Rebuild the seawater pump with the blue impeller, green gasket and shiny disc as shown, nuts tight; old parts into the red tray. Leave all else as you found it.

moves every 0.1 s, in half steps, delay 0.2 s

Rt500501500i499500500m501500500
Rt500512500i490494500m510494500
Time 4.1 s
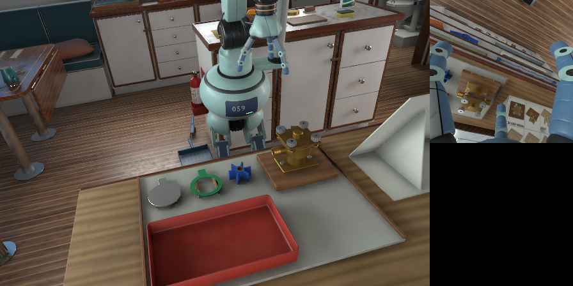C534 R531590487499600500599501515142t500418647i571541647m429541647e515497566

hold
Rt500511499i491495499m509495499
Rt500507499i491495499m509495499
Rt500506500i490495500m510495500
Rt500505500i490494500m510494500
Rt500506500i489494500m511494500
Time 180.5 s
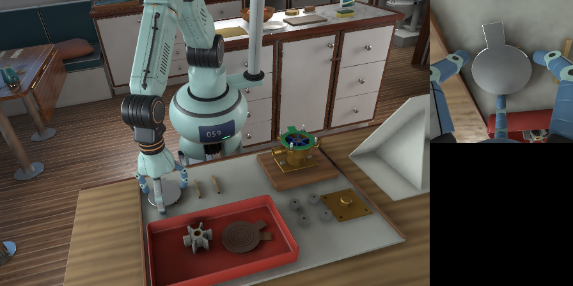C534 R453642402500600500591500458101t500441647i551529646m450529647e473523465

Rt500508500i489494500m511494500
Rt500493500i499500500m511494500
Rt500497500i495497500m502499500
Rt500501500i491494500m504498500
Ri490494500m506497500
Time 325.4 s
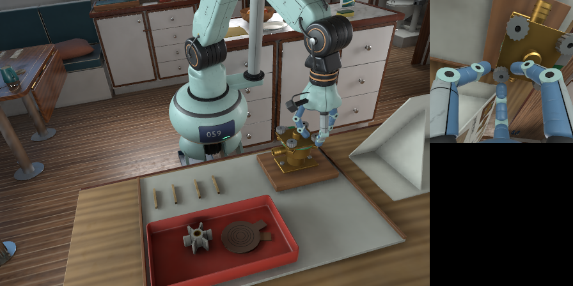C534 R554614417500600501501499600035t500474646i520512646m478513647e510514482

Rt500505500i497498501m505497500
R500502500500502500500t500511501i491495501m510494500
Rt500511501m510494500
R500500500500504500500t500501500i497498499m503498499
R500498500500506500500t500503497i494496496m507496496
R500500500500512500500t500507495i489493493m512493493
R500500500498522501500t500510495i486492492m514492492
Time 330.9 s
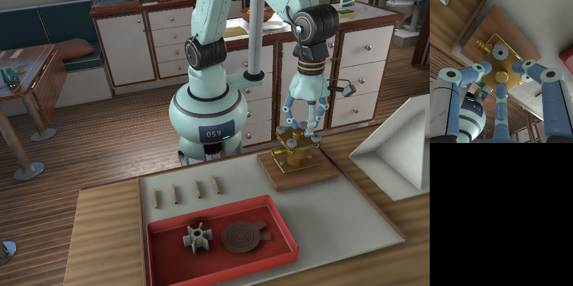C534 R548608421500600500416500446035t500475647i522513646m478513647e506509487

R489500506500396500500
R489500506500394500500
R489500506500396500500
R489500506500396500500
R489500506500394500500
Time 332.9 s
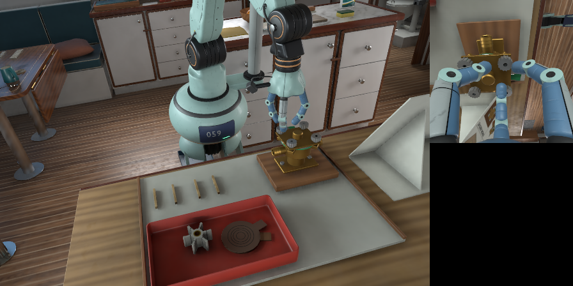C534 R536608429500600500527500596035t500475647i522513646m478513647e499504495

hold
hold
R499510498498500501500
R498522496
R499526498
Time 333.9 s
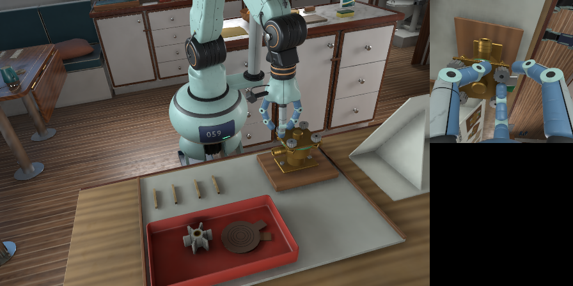C534 R534614430500600500512500599035t500475647i522513646m478513647e499505494

R500500500500502500500t500512500i490494500m510494500
R500500500500504500500m510494500
R500500500500506500500i496498500m505497500
R500500500500512500500t500503499
R500502500500520500500t500507497i494497497m507495496
R498502501501542502500t500511495i488493494m512492493
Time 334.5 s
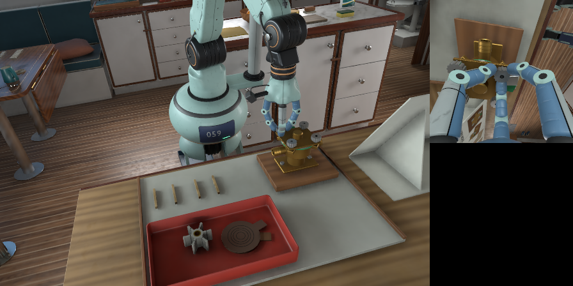C534 R534613430500600500514500599020t500483648i516509647m484510648e499505494

R498500501501566502500t500513493i485492492m515490491
R500500500500588500500
R500500500500602500500m514491492
R501498502500608500500
R501498502500610500500
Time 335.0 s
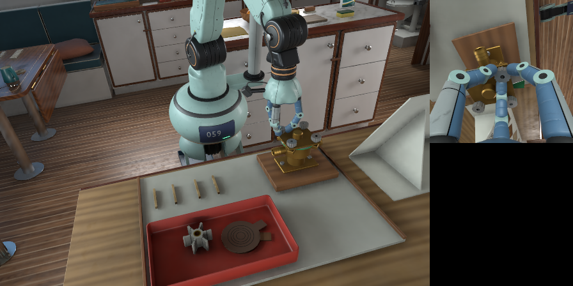C534 R534614430499600500559501581018t500485647i515508647m485509647e499505494

R500498500500610500500
R500498500500608500500
R502500499500610500500
R502498499500608500500
R502498499500608500500
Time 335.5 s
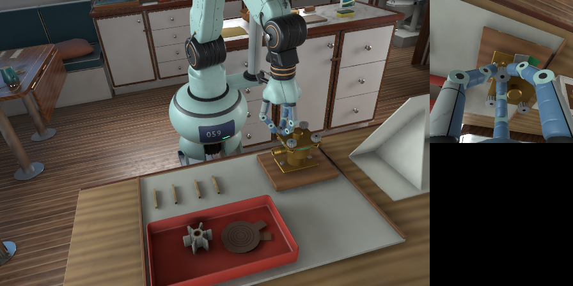C534 R534614430499600500600501492018t500484647i516508647m485509647e499505494

R501498497500610500500
R501498497500608500500
R501498497498608501500
R501498497498610501500
R501498497500608500500
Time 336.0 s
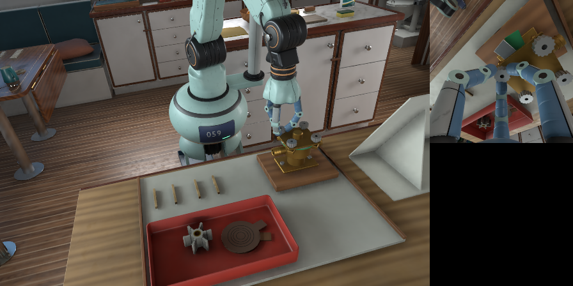C534 R534614430500600500546501411018t500484647i516508646m486508647e499505494

R501498497500610500500t500513494i485495492m512492493
R498498496498608501500
R498498496498608501500
R498498496500608500500i484498493m511489493
R498498496500610500500i483501493m510487493
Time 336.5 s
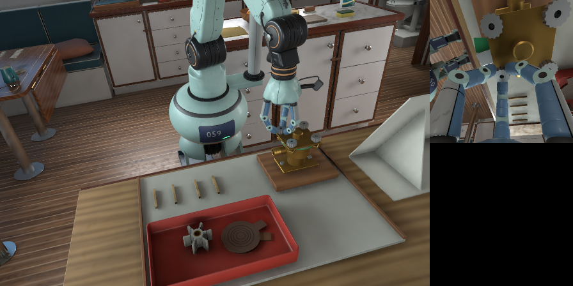C534 R534614430499600500447500415018t500484647i516505646m487510646e499505494

R496498497498608501500m509485493
R497498499498610501500i483504494m508484493
R497498499500608500500
R497498499500596500500i482506494m507481492
R496498500498578501500
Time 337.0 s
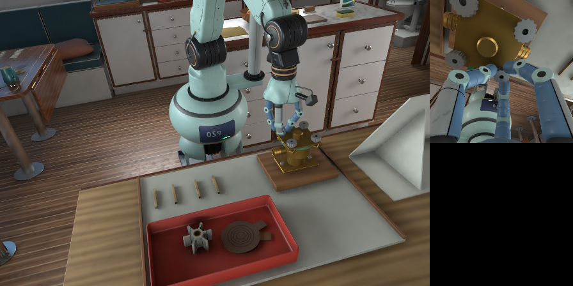C534 R534614430499600500400499499018t500484647i517502645m488513646e499505494

R499498503500548500500
R502498504500518500500t501513494i488503495m506478492
hold
hold
Rt501510496i492499497m507486494
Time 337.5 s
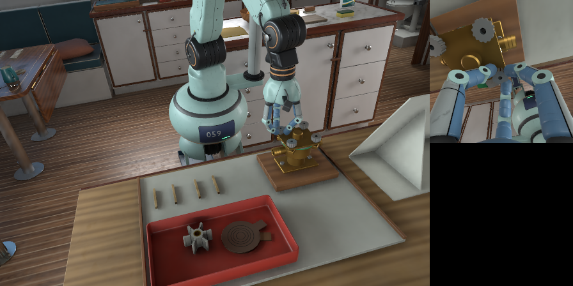C534 R534614429500600500415500553017t500483647i513506645m489515646e499505494

Rt500504499i496500499m502495499
Rt500499500i501500500m499500500
Rt500497500i502502500m496501500
R501488502t500495499i503503499m494501500
R501474502t500483499i514511500m483505500
R501456502500490500500t500481499i520514500m480504500
R499442503500476500500t500486499i515510501m484502500
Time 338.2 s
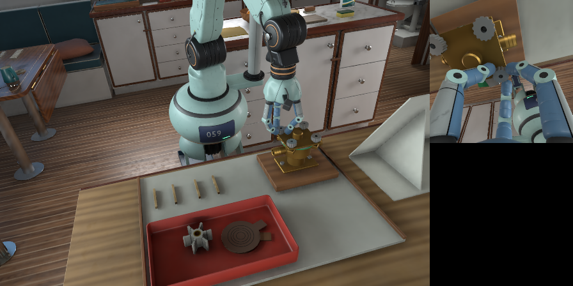C534 R534613430500600500416500554023t500480647i517507646m487517646e499505494

R497434506500448500500t500494500i507505501m491500500
R493436513501420502500
R487444526501402502500m499499500
R481454536502398499500m499499500
R475464546502396499500
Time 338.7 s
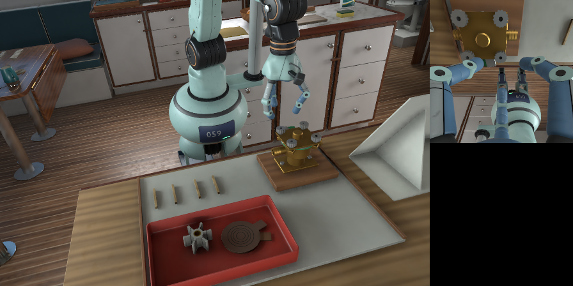C534 R533598431499600499402500519060t500462647i533519646m468520646e495501501

R472476552500400500500
R473482551500416500500
R476486548501436502500
R482490537503462501500
R487494526503484501500
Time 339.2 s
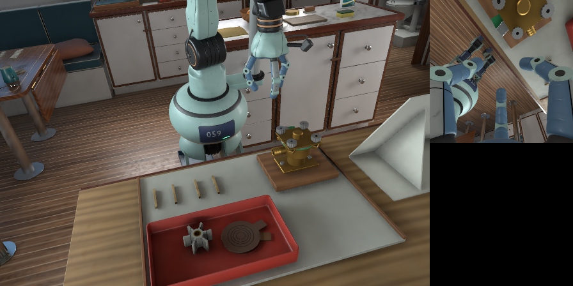C534 R527589444500600499425499434060t500462647i533519647m468519646e488497515

R492498514500494500500
hold
hold
hold
hold
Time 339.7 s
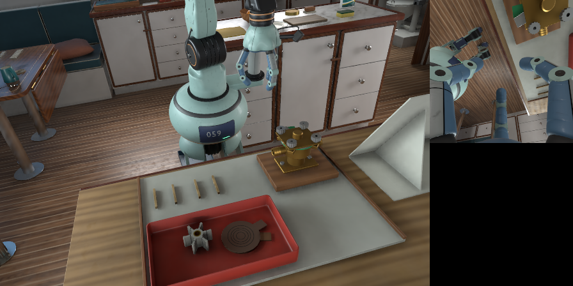C534 R524587450500600499438499421060t500462647i533519647m468519646e484496521

hold
hold
hold
hold
hold
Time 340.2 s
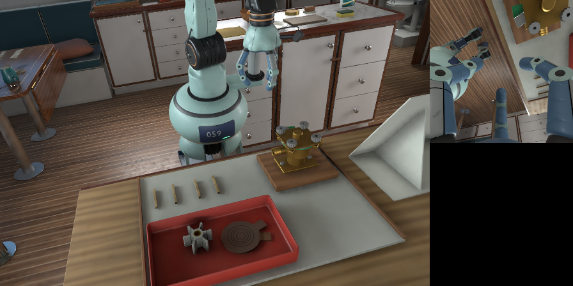C534 R524587450500600499438499421060t500462647i533519647m468519646e484496521

hold
hold
hold
hold
hold
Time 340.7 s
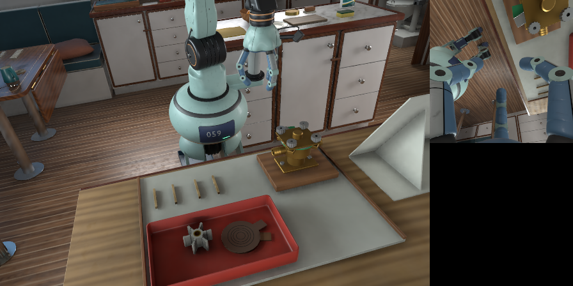C534 R524587450500600500438499421060t500462647i533519647m468519646e484496521

done
